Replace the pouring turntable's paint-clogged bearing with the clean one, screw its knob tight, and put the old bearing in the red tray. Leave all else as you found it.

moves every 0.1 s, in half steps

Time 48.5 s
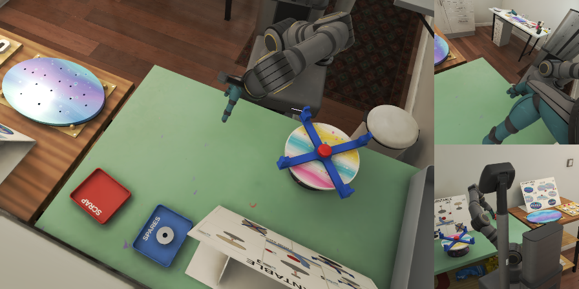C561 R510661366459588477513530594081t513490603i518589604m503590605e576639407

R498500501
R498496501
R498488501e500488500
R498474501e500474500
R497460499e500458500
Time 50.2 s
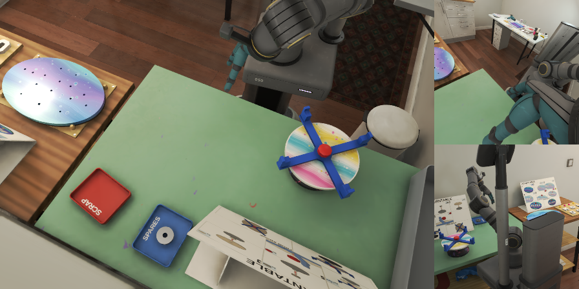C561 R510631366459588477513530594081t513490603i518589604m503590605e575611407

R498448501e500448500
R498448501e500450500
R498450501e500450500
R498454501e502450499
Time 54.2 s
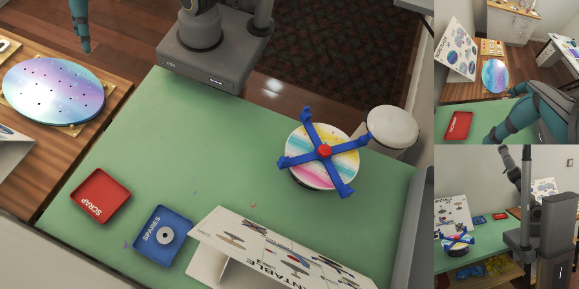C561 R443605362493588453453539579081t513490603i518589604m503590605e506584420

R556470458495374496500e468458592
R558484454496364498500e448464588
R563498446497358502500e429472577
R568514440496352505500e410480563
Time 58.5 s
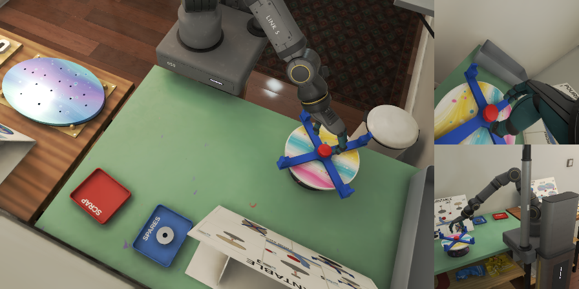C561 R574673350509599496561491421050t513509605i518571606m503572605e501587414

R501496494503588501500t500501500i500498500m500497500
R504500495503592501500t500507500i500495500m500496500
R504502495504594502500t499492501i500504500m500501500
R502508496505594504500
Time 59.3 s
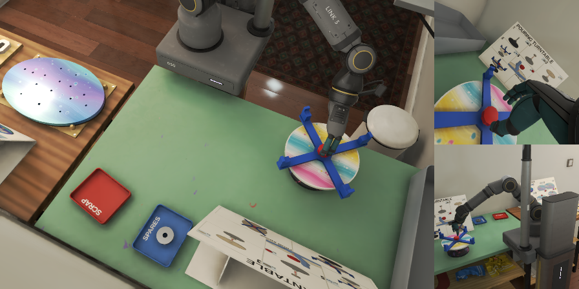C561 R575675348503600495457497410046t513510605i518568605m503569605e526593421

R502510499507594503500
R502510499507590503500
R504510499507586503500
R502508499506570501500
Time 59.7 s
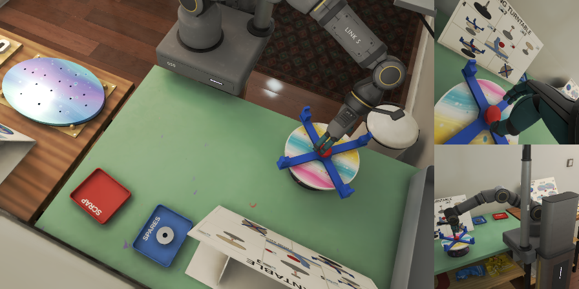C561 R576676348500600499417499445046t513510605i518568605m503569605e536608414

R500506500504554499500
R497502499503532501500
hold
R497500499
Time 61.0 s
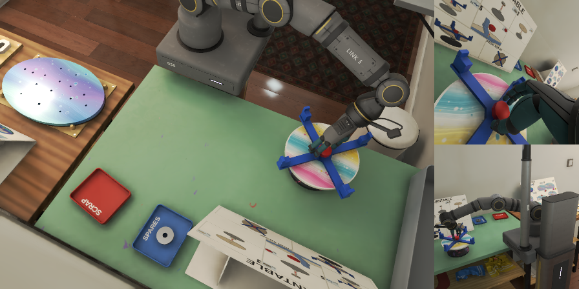C561 R576684348500600500408500462043t513512605i518567605m503567605e540620410

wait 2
R497498499
hold
Rt500503500i500497500m500498500
R497498499t500508500i500492500m500492500
Rt500504500i500498500m500499500
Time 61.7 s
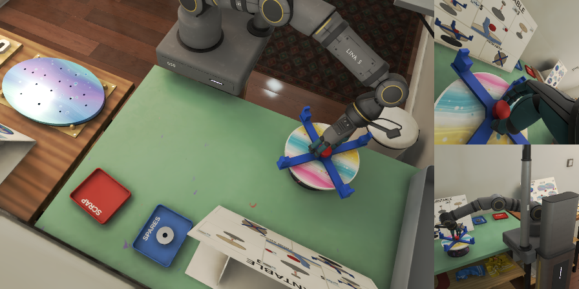C561 R576684348500600500408500461038t513514605i518564605m504565605e540620410

R497498499500498500500t501516497i500490498m500495499
R497498499500494500500t500499500i500496500m500497500
R496498501500484500500i500501500
R496498501500472500500t500501500i500500501m500501501
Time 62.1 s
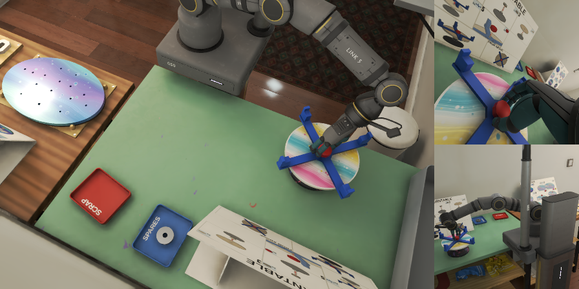C561 R576684348500600500409500458033t513516605i518561605m503561605e540618411

R497498499502456499500t501519496i500491498m500497499
R497498499502440499500t503532489i499480494m500492497
R497498499500432500500t504539483i499475491m500488496
R494496499500428500500t502537483
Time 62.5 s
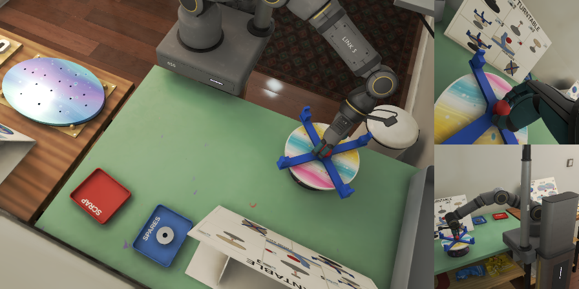C561 R576684348500600500426500432027t518520604i517560605m503559604e536608414

R496496498500426500500t499538482i500474490m501489496
R496496498499428498500t495536483
R498496497499436498500t493533486i500477492m501492497
R498496497499448498500t491529489i499480494m501494498
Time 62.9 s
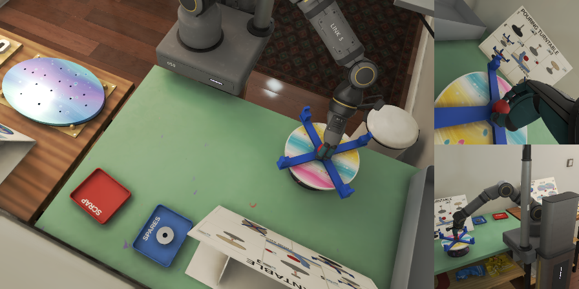C561 R576684349500600500456500410026t520520604i518560605m503558604e531599417

R496498498500468500500t492525491i499484495m501495498
R494498499500484500500t494521493i500486496m501494498
Rt497519494i500487497
Ri499487497
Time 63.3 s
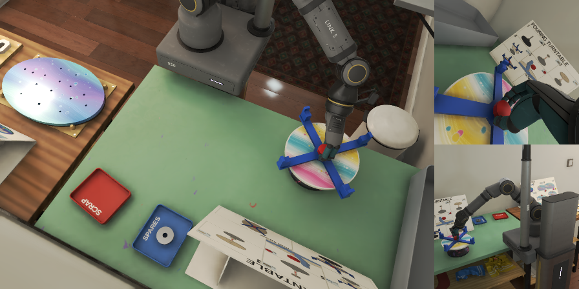C561 R577684349500600500474500403028t512519604i519560605m504561605e528597418

Rt499519495m500493498
R493498497500498500500t500523493i498485496m500492498
R493498497500484500500t500526491i499483495m500491497
R493498497500468500500t501529490i499481494m500490497
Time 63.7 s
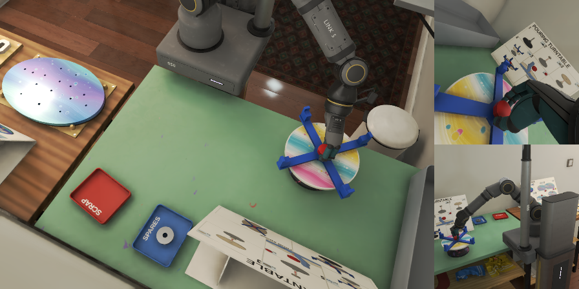C561 R577684348500600500479500402028t512519604i519559605m503560605e528596418

R492498498500456500500t501530489
R493498497500452500500
R493498497500466500500t502529489
hold
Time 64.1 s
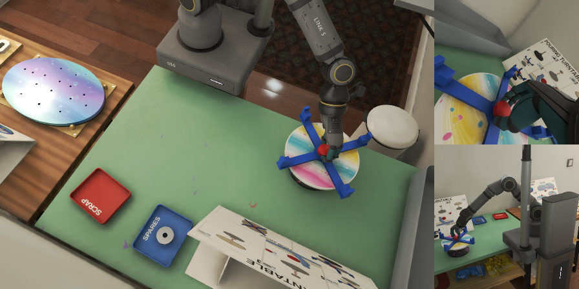C561 R577684349500600500504500400028t512519604i519559605m503560605e524593418

Rt502528490i498483494m501491497
Rt501526491i498483495
hold
R493498497500496500500t501524492i499485496m500492498
R493498497500478500500
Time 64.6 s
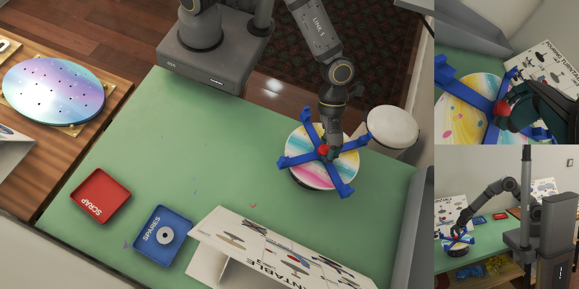C561 R577684349500600500506500400028t513519604i519560605m504560605e524593418

R493498497501454502500t501523493m500493498
R493498497503424501500i498486496
R493500497503402501500t501522493
R493502497502392499500
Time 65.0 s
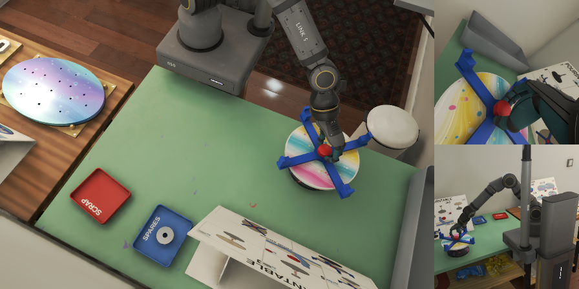C561 R576684349499600501550501413028t513520604i517560605m504560605e516591415

R495502496500390500500t501524492i499483495m500492497
R495500496502388499500e346588375
R497496495501386497500t501525492m501491498
R496494493502384496500i500483495
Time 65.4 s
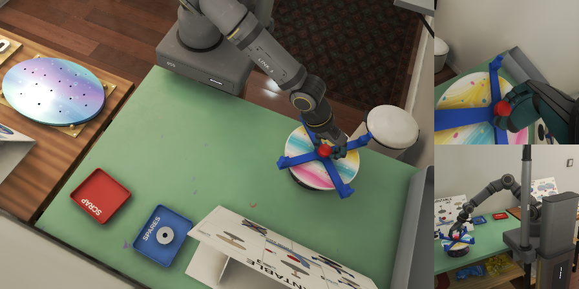C561 R576684349498600499593502463028t513519604i517560605m503560605e493602396

R496494491502382496500
R497496492502382496500
R498496494503382498500
R497496495503396498500
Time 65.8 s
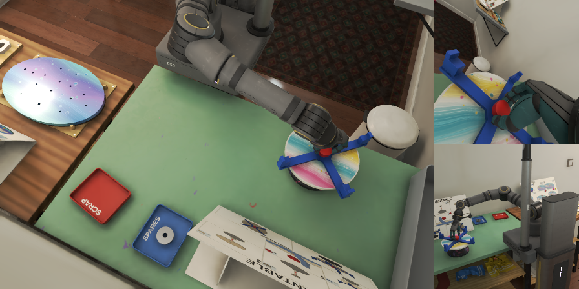C561 R576684348499600499595501532028t515519605i518560605m504559605e489625385

R498496497503412498500t498526492i499484496m500494498
R498498497502444499500
R498498497502470499500t497524492i499484496
hold
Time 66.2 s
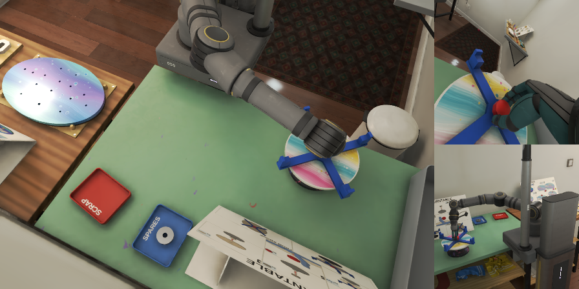C561 R576684348500600500580500561028t515520605i518561606m504560605e500633384

Rt497522493i499484496
hold
Rt497518494i499487496m500494498
R499498498500504500500t498508498i500494499m500497499
R499498498500510500500t500499500i500501500m500501500
R498496497500538500500
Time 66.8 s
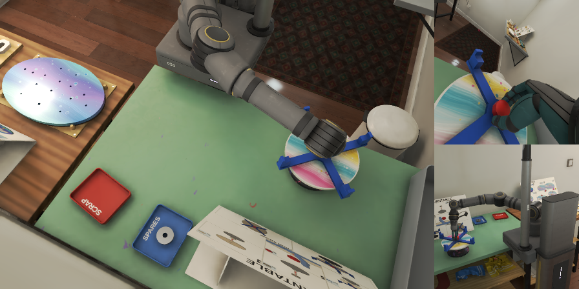C561 R576684348500600499580501560030t515518605i519561606m504560605e500632384

R498496497500576500500t500499500i500502500m500502500e421466500
R496496498502606499500t500499500i500502500m500503500
R497498502501622497500t500496500i500504500m500505500
R496500505502626499500t498493500i499506500m500506500
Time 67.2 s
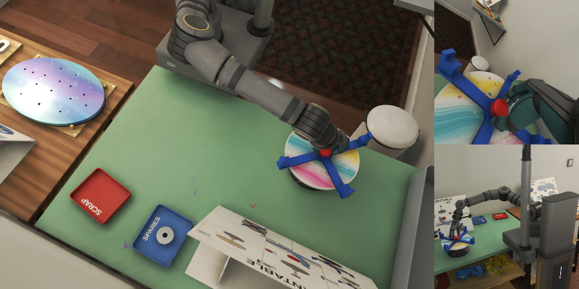C561 R576683347499600499599501511036t515516605i519564606m504564605e487623385

R497504507500628500500i499503500m500503500
R495504503500624500500t498497500
R496500501499618498500
R496494498498614497500t499501500
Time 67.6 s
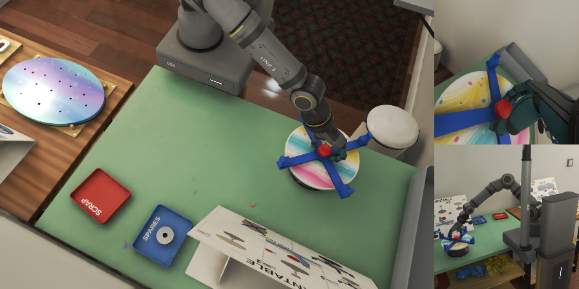C561 R576685349498600501581502441044t513511605i518567606m504567605e498598399

R496490498499614498500
R497488495497614499500m499501501
R499488496496620501500
R499490496496624501500
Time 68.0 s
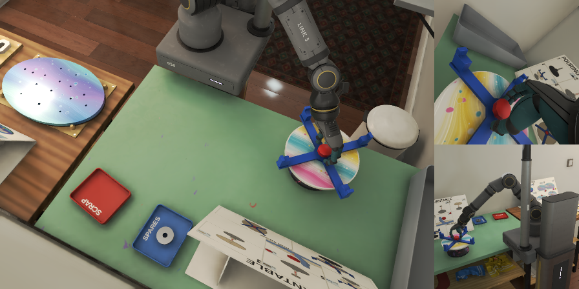C561 R576684348500600502526502404044t513511605i518567606m503568606e519592416

R499494498497628502500
R498498501497630502500
R499500503499630503500
R499500503499628503500
